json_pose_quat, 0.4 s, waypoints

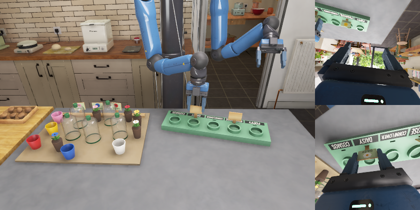R 452 -79 973, 8 -5 -100, 55 83 0, 55. L 462 283 1142, 64 -37 -67, 50 87 0, 94. Base. Camera 1232 -469 1487, -84 22 -50, 27 96 -4
{"right": {"position": [0.452, -0.079, 0.973], "rotation": [0.047, 0.287, 0.957, -0.013], "gripper": 0.055}, "left": {"position": [0.462, 0.283, 1.142], "rotation": [0.392, 0.237, 0.883, -0.104], "gripper": 0.094}, "base": [0.000, 0.000, 0.000]}

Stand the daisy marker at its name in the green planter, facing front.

{"right": {"position": [0.452, -0.079, 0.962], "gripper": 0.050}, "left": {"position": [0.462, 0.283, 1.141]}}
